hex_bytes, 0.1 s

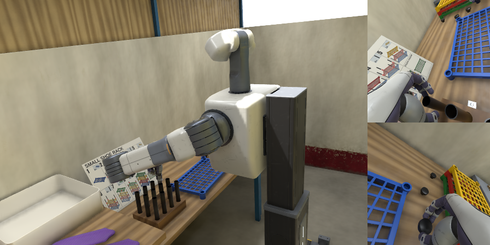R 180 771 1759, 0 100 0, -63 0 78, 26, tips 15 24 124, 24 65 125, 6 65 125, -10 43 56, -22 42 51. L -195 706 1317, 0 100 0, 17 0 -99, 34, tips 15 -23 124, 24 -72 125, 6 -71 125, -10 -40 66, -21 -39 60. Base. Camera 848, -3 30 95, 100 10 0

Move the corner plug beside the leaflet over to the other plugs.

7C47F089F7F27FF7D2E3780080080080080080080080080080080080080080080080080080080180080EA58800800800800800800800800800800800800800800800800800800
